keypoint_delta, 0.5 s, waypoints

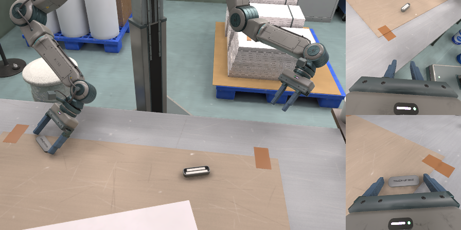R -425 738 721, -62 58 -53, -66 -1 75, 110. L 386 678 848, -56 71 -44, -62 -1 78, 37. Camera 754, 1 65 76, 100 -1 0

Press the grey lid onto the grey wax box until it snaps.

R500500500482500521518500478 L500500500
